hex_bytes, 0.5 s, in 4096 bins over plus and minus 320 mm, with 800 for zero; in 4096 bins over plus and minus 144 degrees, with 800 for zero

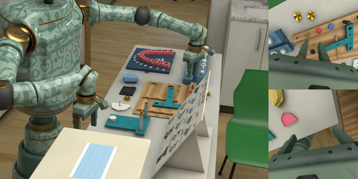R -138 853 1401, 0 100 0, -40 0 -92, 110. L 314 857 1957, -1 100 0, -70 -1 -72, 29. Base. Camera 974, 2 44 90, 100 -4 0

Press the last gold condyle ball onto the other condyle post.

8007FE8008008008000007EB7878C87FF8017E0BBA800800800
